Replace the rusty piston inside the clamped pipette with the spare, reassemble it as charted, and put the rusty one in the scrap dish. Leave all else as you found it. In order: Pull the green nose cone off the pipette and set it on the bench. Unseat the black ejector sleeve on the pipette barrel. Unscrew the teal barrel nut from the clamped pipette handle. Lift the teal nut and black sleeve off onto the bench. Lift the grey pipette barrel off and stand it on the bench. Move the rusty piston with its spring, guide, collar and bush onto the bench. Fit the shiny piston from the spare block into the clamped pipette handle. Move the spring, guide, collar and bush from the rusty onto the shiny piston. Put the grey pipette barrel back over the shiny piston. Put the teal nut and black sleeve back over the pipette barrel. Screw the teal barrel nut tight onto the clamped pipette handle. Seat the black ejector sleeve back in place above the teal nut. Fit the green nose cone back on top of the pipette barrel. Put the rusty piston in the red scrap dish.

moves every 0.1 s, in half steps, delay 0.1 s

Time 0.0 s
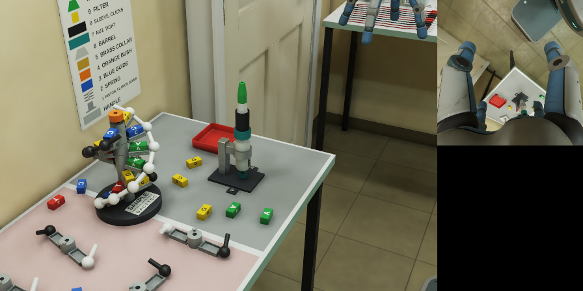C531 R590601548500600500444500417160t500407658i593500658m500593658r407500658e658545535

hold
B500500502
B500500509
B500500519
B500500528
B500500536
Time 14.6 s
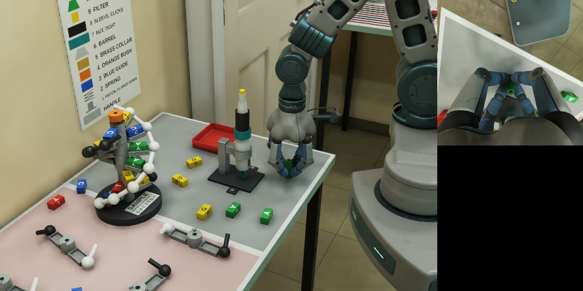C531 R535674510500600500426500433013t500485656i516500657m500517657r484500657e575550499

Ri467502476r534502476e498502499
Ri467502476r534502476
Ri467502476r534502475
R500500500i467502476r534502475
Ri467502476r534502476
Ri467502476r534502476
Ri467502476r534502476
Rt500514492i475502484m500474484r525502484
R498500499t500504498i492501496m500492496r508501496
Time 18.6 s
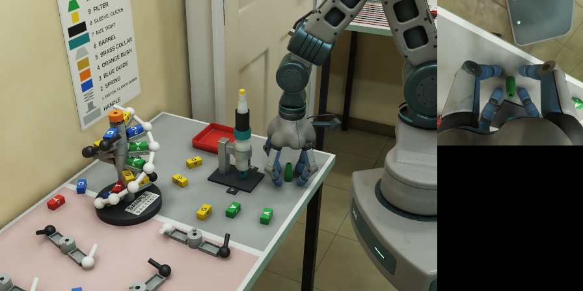C531 R535677510500600500426500433053t500464658i535500657m500536657r464500657e573552499

R500442500
R500438500498506499500
R498432499498530499500t500500501
R500428500500560500500
R500426500500582500500
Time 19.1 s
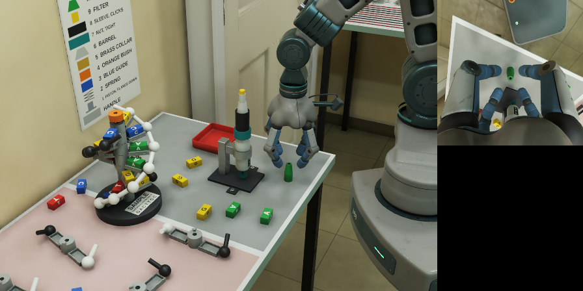C531 R535662510500600500420500440053t500464657i535500657m500536657r464500657e585547496

R499424502500596500500
R499424502498602499500
R500422500498602499500
R500422500498602499500
R498424499498602499500
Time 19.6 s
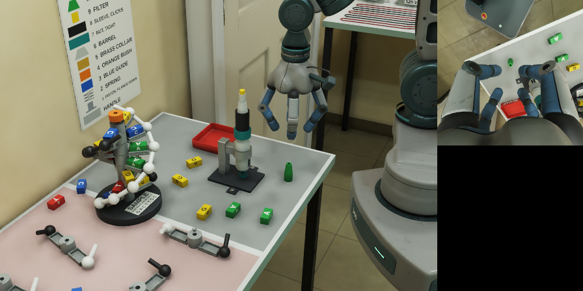C531 R535642510499600500402499520052t500464658i535500657m500536657r464500657e598545493

R497424501498602499500
R494424501501604498500
R486426500501604498500
R471432500498602499500
R451446501498602499500
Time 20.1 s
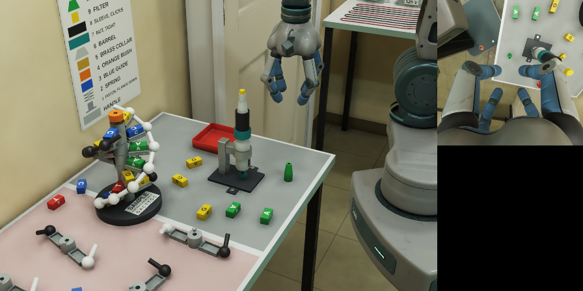C531 R534621510500600501459499591052t500464658i535500657m500536657r464500657e603545491

R437464502500602500500
R425482501500602500500
R422494502500602500500e426504518
R425504501500596500500e429506518
R437512502502590501500e440508511
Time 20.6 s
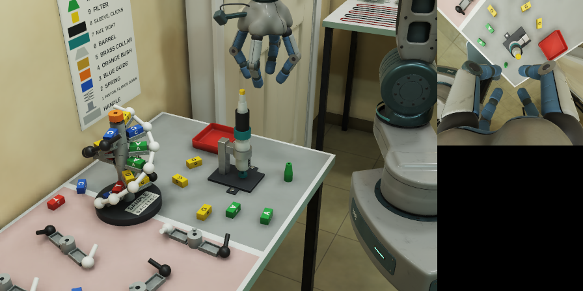C531 R517613510501600500549500587052t500464658i535500657m500536657r464500657e588545495

R455528499502582501500
R479544498502574501500
R497560501501582503500
R500566500501588503500
R500548500499564502500
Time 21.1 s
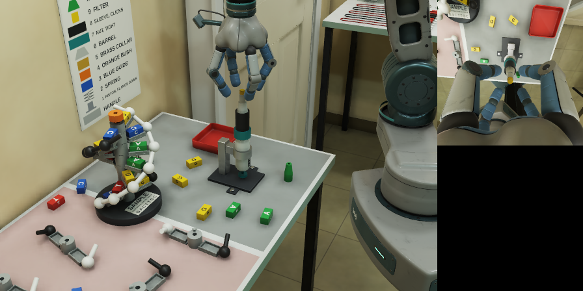C531 R508622510500600500596500527052t500464658i535500657m500536657r464500657e577546497

R500524500500532500500
R499510504500516500500
R498506511500512500500e493492496
R498506506500512500500e489486481
R500512493500512500500e488490463
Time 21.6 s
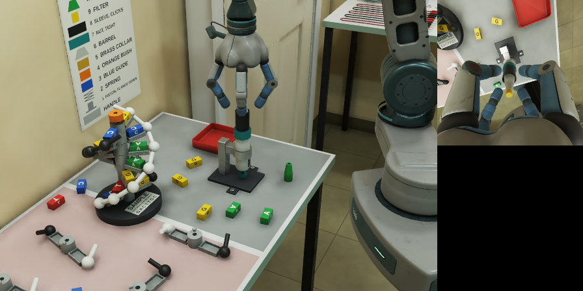C531 R508629511500600500600500492052t500464658i535500657m500536657r464500657e576546497

R502514489500512500500e488496461
R502512494500512500500e487500465
R500510500501514498500e486500470
R499510502503514499500e487502472
R500508500502512501500e487502472
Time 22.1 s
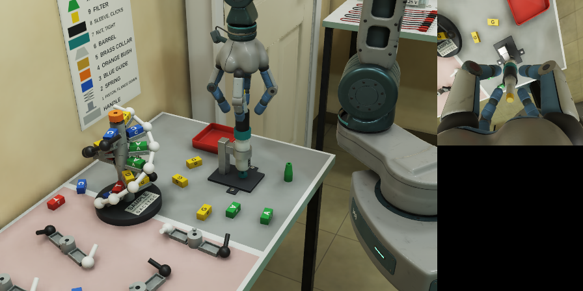C531 R508632510500600499598500481052t500464658i535500657m500536657r464500657e572545488

R500508500500512500500e485502471
R500510500501514498500e483500475
R500512500501514498500e482500473
R500516500500522500500e471502457
R500524500500532500500e456502440
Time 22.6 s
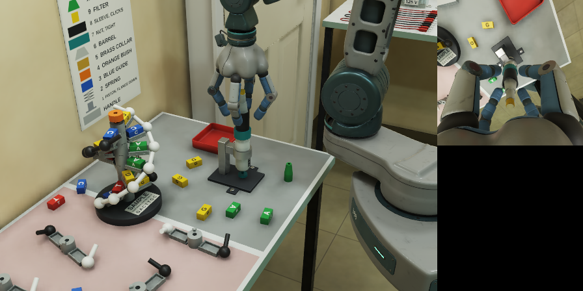C531 R508635510500600500595500469052t500464658i535500657m500536657r464500657e568545481

R499520497500526500500e464500453
hold
hold
hold
Rt500504500i497500500m500497500r504500500
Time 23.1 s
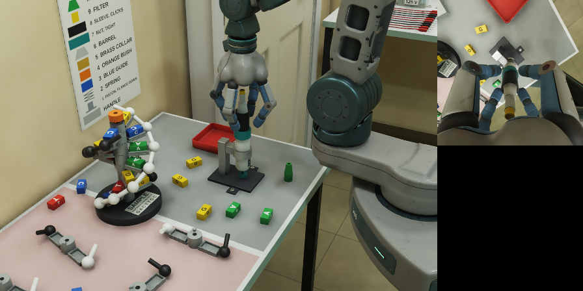C531 R508639510500600499589500454052t500464658i535500657m500536657r464500657e562545472

Rt500506500i496500500m500495500r505500500
Rt500506500i496500500r505500500
Rt500506500i496500500m500495500r505500500
Rt500506500i496500500m500495500r505500500
Rt500506500i496500500m500495500r505500500
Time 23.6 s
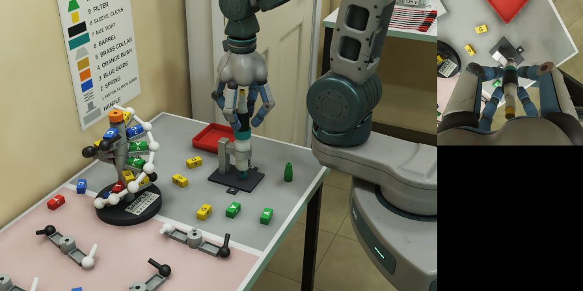C531 R508639510500600500589500454041t500471658i531500657m500531657r470500657e562545472

Rt500506500i496500500m500495500r505500500
Rt500506499i496500500m500495500r505500500
Rt500500499i496500500m500495500r505500500
Ri496500500m500498500r505500500
Ri496500500m500500499r500500499
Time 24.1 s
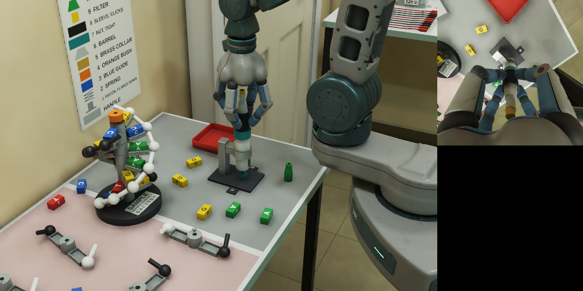C531 R507639510500600500589500454029t500477658i525500657m500524658r476500658e562545472

Rt500504499i497500499m500495498r505500498
Rt500513494i483500491m500481491r519500490
Rt500519491i475500486m500472486r528500485
Rm500474486
R500494500t500517492
R500488500e500500488
R500482500t500519490i473500484m500471483r530500482e499500483
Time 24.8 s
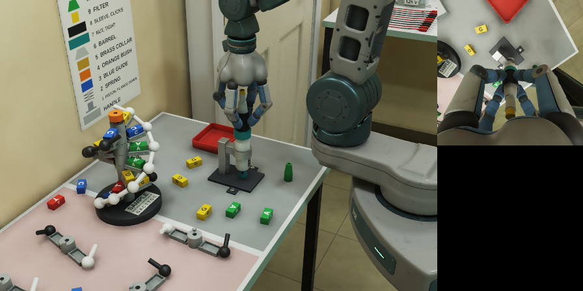C531 R508639510500600499589500454025t500478657i523500657m500522657r478500657e562545472

R501480498e498500484
R500498500t500516492i476500487m500475486r526500485e495500489
R500514500e489500495
R500516500
hold
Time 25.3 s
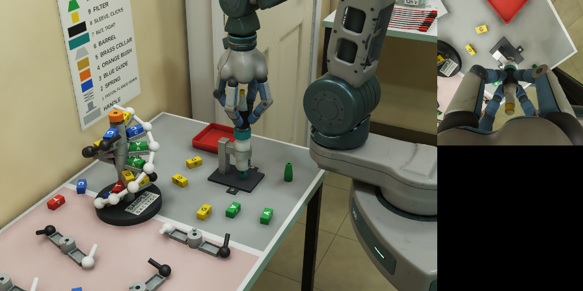C531 R508638510500600499589500454025t500478657i522500657m500522657r478500657e561545469

hold
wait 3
R502500501
R501502503
hold
hold
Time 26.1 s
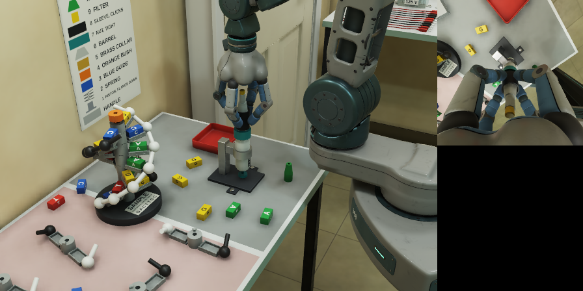C531 R508638510500600499589500454025t500478657i522500657m500522657r478500657e560545469

Rt500517492i475500486m499473485r528500484
Rt500516492i477500487m499475486r526500486
R500498500t500507497i490500495m500489495r511500495
Rt500499500i501500500m500501500r499500500
Rt500497500i503500500m500503500r497500500e497500491
Rt500495500i504500500m500504500r496500500
Rt500489500i511500500m500511500r489500500
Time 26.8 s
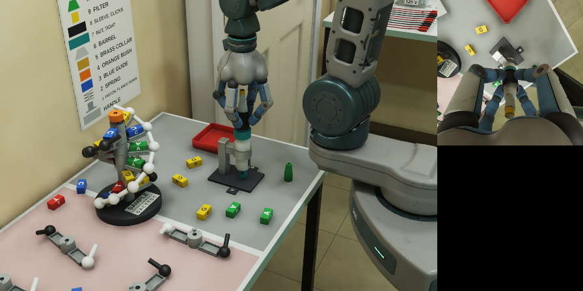C531 R508638510500600499589500454031t500475657i525500657m500525657r475500658e560545469

Ri509500500
Rt500494500m500507500
Ri502500501r497500500
hold
Re494498494
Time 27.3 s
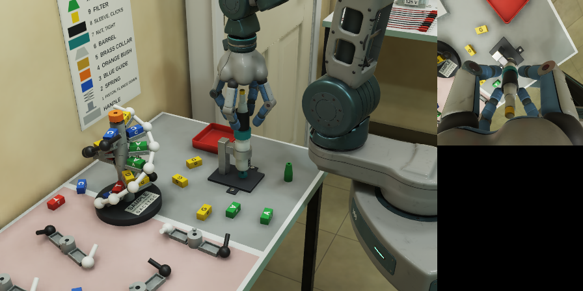C531 R508638510500600500589500454050t500465657i534500657m500535657r465500658e559545468

R500510500
R500524500e478498493
R502534501e472498491
R500534500e473498494
R500522500
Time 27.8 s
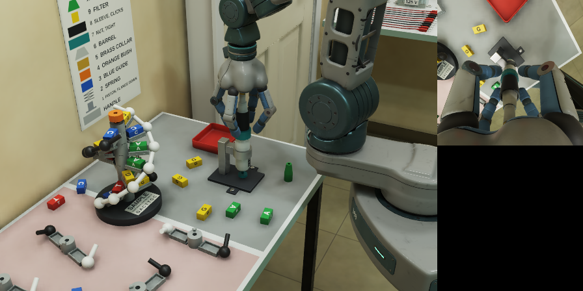C531 R508644510500600499589500454050t500465657i534500658m500535657r465500658e555545467

hold
hold
hold
Rt500502501i495500500m500497500r504500500
Rt500504501i494500500m500495500r505500500
Rt500504500i494500500r505500500
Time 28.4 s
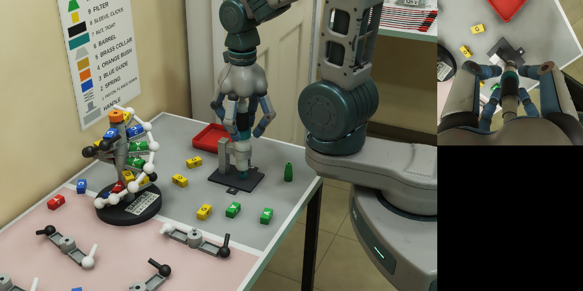C531 R508645510500600499589500454050t500466657i533500658m500534657r466500658e553545467

Rt500506500i494500500m500495500r505500500
Rt500506500i494500500m500495500r505500500
Rt500505500i494500500m500495500r505500500
Rt500500499i499500499m500495500r501500499
Rt500508497i488500495m500490496r512500495
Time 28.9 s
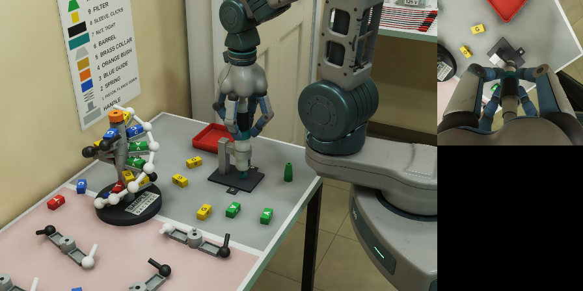C531 R508645510500600500589500454036t500473658i526500659m500527658r472500658e553545467

Rt500517492i474500486m500477488r526500487
Rt500525487i463500477m500466479r537500478
R500500500t500525487i463500477m500466479r537500478
R500500500500482500500e496500495
R500500500502460501500t500523488
R500500500502430501500m500466479
R500498500500406500500
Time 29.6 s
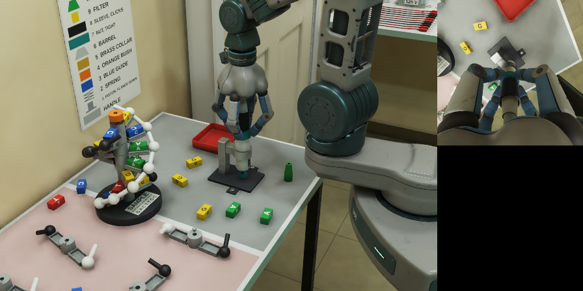C531 R508646510500600500594500466032t500475657i524500657m500525657r474500657e553545466

R500498500500394500500
R500500500500392500500
R501498498500392500500
R501498498500392500500
R502500501500392500500e521500526
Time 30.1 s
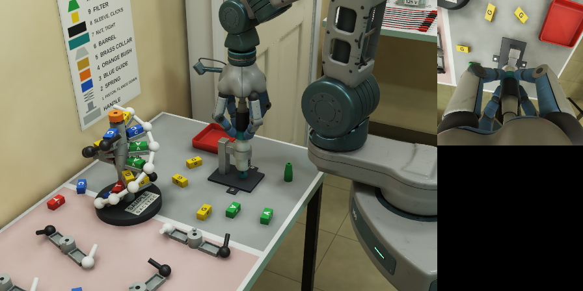C531 R508645510500600500583500556032t500475657i524500657m500525657r474500657e556545470

R502498501500392500500
R503498499500392500500
R503498499500392500500
R502498501498392499500e515498529
R502498501498392499500
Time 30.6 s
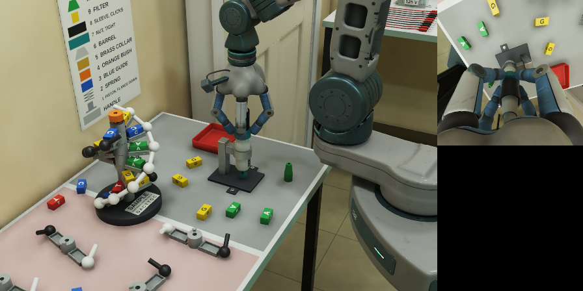C531 R507645510500600501498499600032t500475657i524500657m500525657r474500657e561545476

R502498501500392500500
R502498501500394500500
R503498502500394500500
R503498502500392500500
R501498503500392500500
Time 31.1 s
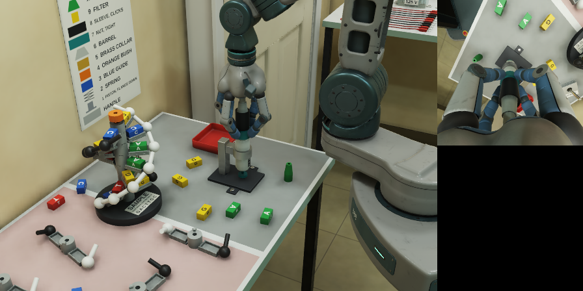C531 R507645510500600500415500552032t500475657i524500657m500525657r474500657e564545482

R501498503500392500500
R501498503500394500500
R501498503500394500500
R501498503500392500500
R501498503500392500500
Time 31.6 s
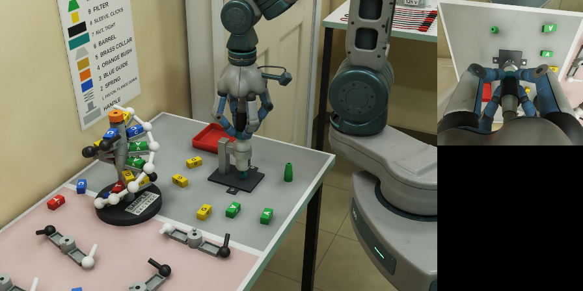C531 R508645510500600500410500456032t500475657i524500657m500525657r474500657e566545487

R501498503500392500500
R501498503502392501500
R499498502502394501500
R499498502500394500500
R499498502500392500500
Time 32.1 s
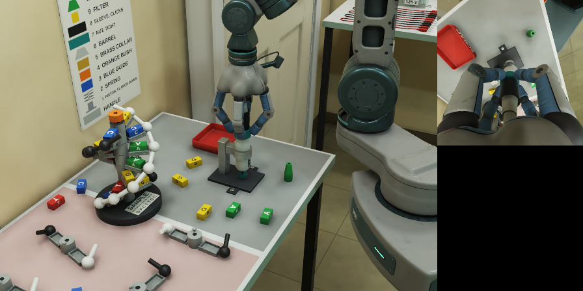C531 R508645510500600500488500401032t500475657i524500657m500525657r474500657e568545490

R499498502500392500500
R499498502502392501500
R500498500502394501500i464499477m500465478r536499478
R500498500500410500500
R499498502500432500500e507504519
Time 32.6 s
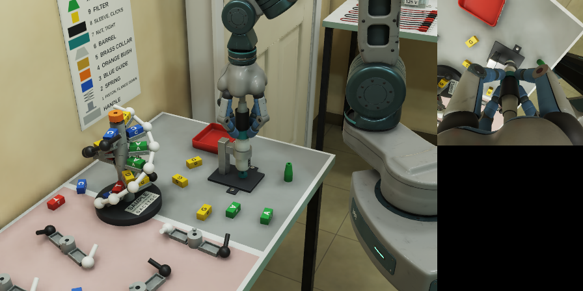C531 R508645510500600500577500436032t500475657i524500657m500525657r474500657e569545493

R500498500500460500500
hold
hold
hold
Rt500514494i477499488m500478488r523499488
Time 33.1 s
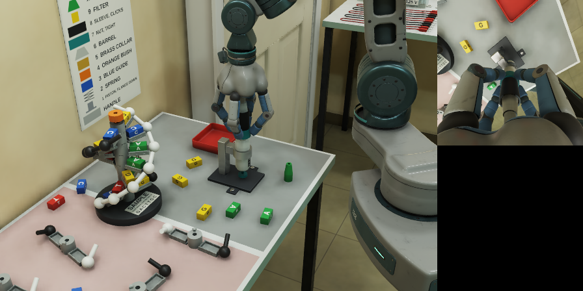C531 R508645510500600500593500464032t500475657i524500657m500525657r474500657e569545495

Rt500502499i496500498m500496498r504500498
R500500500t500498500i502500500m500502500r498500500
Rt500496500i504500500m500504500r497500500
Rt500494500i508500500m500506500r495500500
Rt500494500i508500500m500506500r494500500
Rt500497500i505500500m500504500r496500500
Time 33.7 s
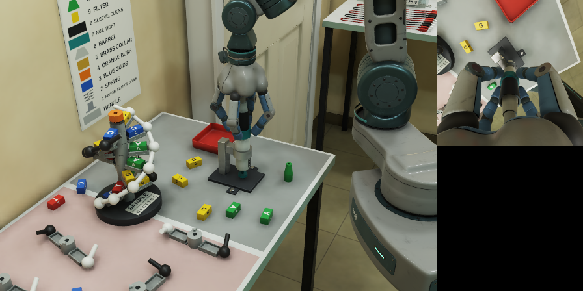C531 R508645510500600500593500464043t500469657i531500658m500531657r469500658e569545495

hold
hold
R500498500
R500498500500516500500
R500500500500556500500t500500501
R500500500500592500500
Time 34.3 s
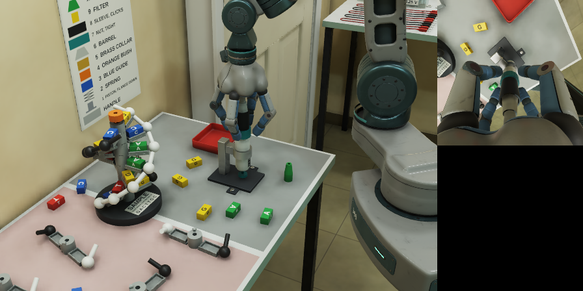C531 R508645510500600500589500455048t500467657i534500658m500533657r466500658e569545495

R500500500500606500500
R500500500500608500500
R500500500500608500500e500500500
R498500499500608500500
R500500500500608500500
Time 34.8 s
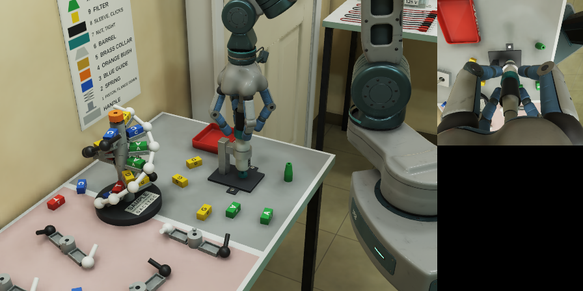C531 R508645510500600500513500401048t500467658i534500658m500533657r466500658e569545494

R500500500500608500500
R500500500500608500500
R500500500500608500500
R500500500500608500500
R501500498500608500500
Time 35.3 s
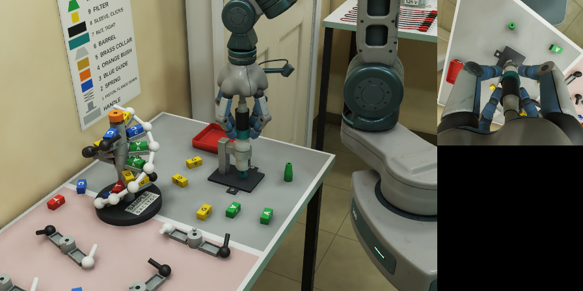C531 R508645510500600500423500436048t500467658i534500658m500533657r466500658e568545492

R500500500500608500500
R500500500498606499500e496500495
R500500500498606499500
R500500500500608500500
R498502499500608500500
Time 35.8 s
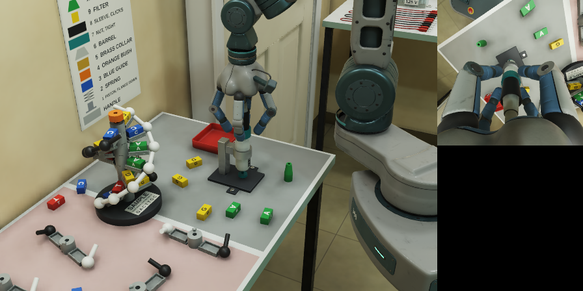C531 R508645511500600500404500530048t500467658i534500658m500533657r466500658e567545489

R500502500500608500500
R502500501500608500500
R500500500500608500500
R498500499500608500500e494500487
R500500500500608500500
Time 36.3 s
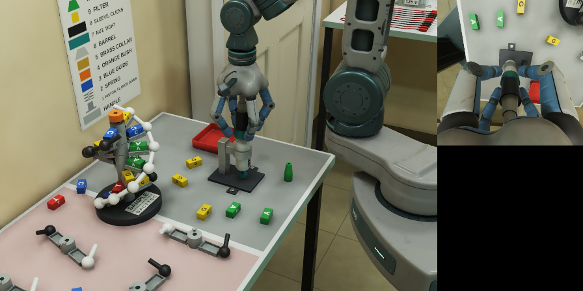C531 R508645510500600500474500596048t500467658i534500658m500533657r466500658e565545485

R502500501500608500500
R501500498500606500500
R499500497500606500500
R500500500500608500500e489500481
R500500500501608498500
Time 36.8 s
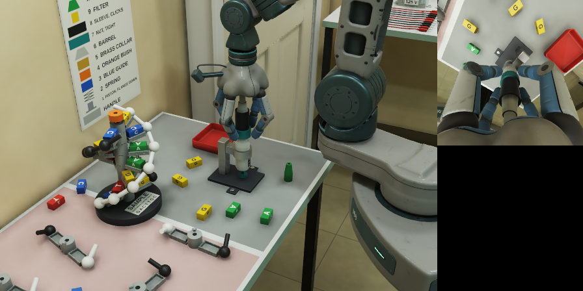C531 R508645510500600499567501575048t500467658i534500658m500533657r466500658e563545479

R500500500501608498500
R498500499500608500500
R500500500500606500500e489500481
R500500500500606500500
R500500500500592500500e480500472
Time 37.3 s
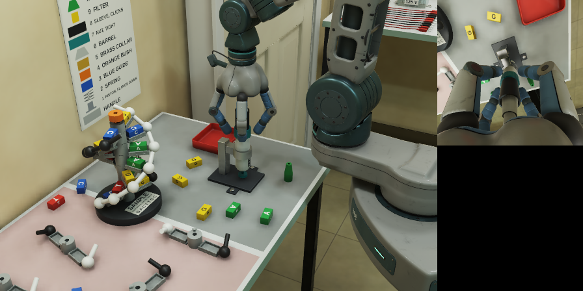C531 R508645510500600500599500484048t500467658i534500658m500533657r466500658e559545474

R500500500501550498500
R500500500501514498500
hold
R500500500
Rt500506500i494500500m500496500r505500500
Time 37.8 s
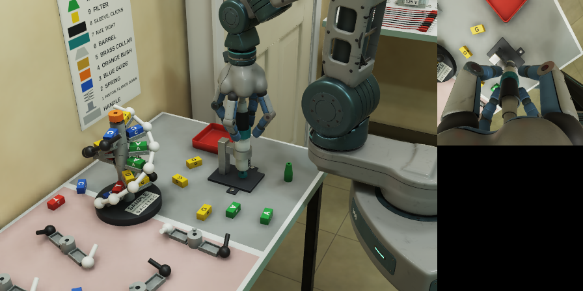C531 R508645510500600500589500453048t500467658i534500658m500533657r466500658e556545470

hold
Rt500506500i494500500m500496501r505500500
Rt500506500i494500500m500496501r505500500
Rt500501499i494500500m500495500r505500500
Ri497500500m500494500r501500500
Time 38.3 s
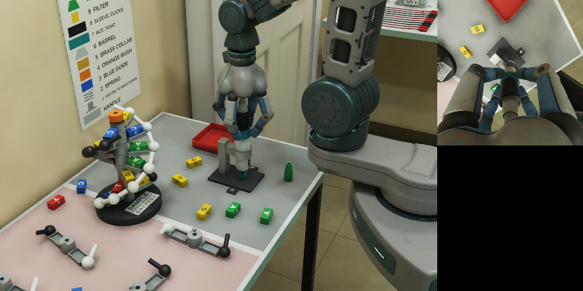C531 R508645510500600500589500454036t500473658i527500658m500529658r472500658e556545470

Rt500505498i495500498m500495498r504500498
Rt500513496i485500493m500486494r515500494
Rt500519492i476500487m500477488r525500488
Rt500520490i472500484m500473485r528500485
R501500498500492500500i473500485
R501498498500472500500t500519491e496498492
R501498498500446500500r527500486
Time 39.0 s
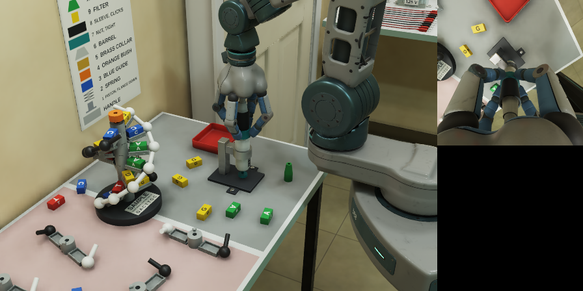C531 R508646510500600500591500458032t500475657i525500657m500526657r474500657e556545470

R501498498500418500500
R501498498500400500500
R501498498500392500500
R503498499500390500500e523500527
R502498501500390500500
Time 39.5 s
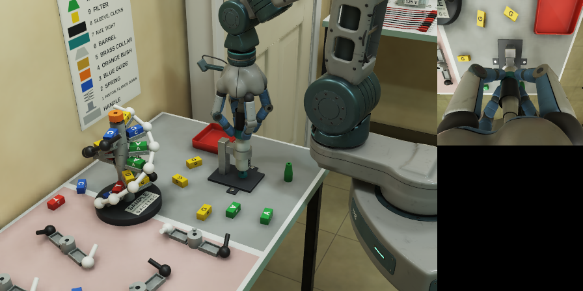C531 R507645510500600500593500538032t500475657i525500657m500526657r474500657e558545472

R502498501500392500500
R502498501500392500500
R502498501498390499500
R502498501498390499500e516500527
R502498501500392500500
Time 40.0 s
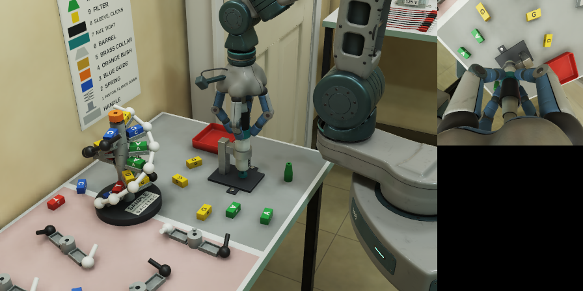C531 R507645510500600500518500598032t500475657i525500657m500526657r474500657e562545479

R502498501500392500500
R502498501500392500500
R502498501500392500500
R501498503500392500500
R501498503500392500500
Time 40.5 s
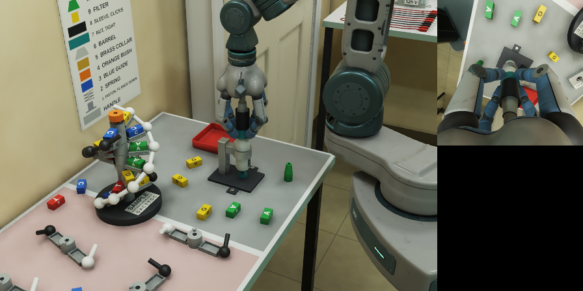C531 R508645510500600500427500568032t500475657i525500657m500526657r474500657e565545484

R501498503500392500500
R501498503500392500500
R501498503500392500500
R501498503500392500500i473499485r527499486
R499498502500392500500i473499485r527499486
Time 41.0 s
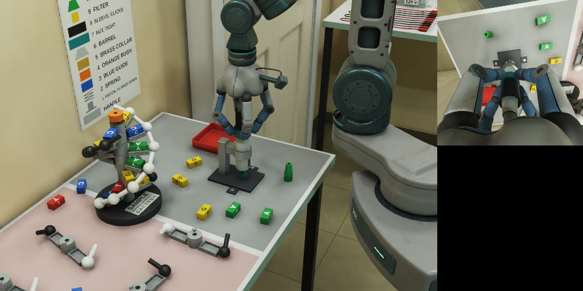C531 R508645510500600500403500476032t500475657i525500657m500526657r474500657e567545488

R499498502500392500500t500518492i473499485r527499486
R499498502500392500500i473499485r527499486
R499498502502392501500i473499485r527499486
R499498502502392501500i473499485r527499486
R499498502500392500500i473498485r527498486
